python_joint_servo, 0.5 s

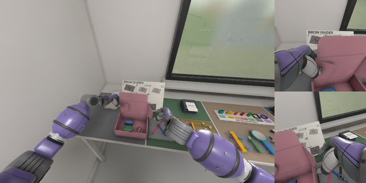R joints 43 42 -51 122 0 -68 115, 494 -96 170, 39 54 -75, 80 -60 -1, 39, tips 15 20 124, 21 74 125, 4 74 125, -12 74 121. L joints 48 30 -25 88 56 -53 29, 576 120 159, -1 -62 -79, -100 1 0, 1, tips 12 -41 122, 21 -56 125, 4 -57 124, -12 -59 122. Torso joints 469. Base. Camera 153 3 635, 77 3 -64, 3 -100 0
right.servo_j([0.752, 0.726, -0.883, 2.131, -0.005, -1.193, 2.010])
right.gripper.move(0.039)
right.move_thumb(0.015, 0.020, 0.124)
right.move_index(0.021, 0.074, 0.125)
right.move_middle(0.004, 0.074, 0.125)
right.move_ring(-0.012, 0.074, 0.121)
left.servo_j([0.841, 0.529, -0.438, 1.543, 0.978, -0.929, 0.504])
left.gripper.move(0.001)
left.move_thumb(0.012, -0.041, 0.122)
left.move_index(0.021, -0.056, 0.125)
left.move_middle(0.004, -0.057, 0.124)
left.move_ring(-0.012, -0.059, 0.122)
torso.move(0.469)
base.move(0.000, 0.000, 0.000)

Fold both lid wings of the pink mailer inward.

right.servo_j([0.982, 0.878, -0.965, 1.881, 0.559, -0.783, 1.543])
right.gripper.move(0.040)
right.move_thumb(0.015, 0.019, 0.124)
left.servo_j([0.841, 0.529, -0.438, 1.543, 0.977, -0.929, 0.504])
left.gripper.move(0.000)
left.move_thumb(0.013, -0.054, 0.117)
left.move_index(0.020, -0.048, 0.122)
left.move_middle(0.005, -0.050, 0.120)
left.move_ring(-0.012, -0.058, 0.122)
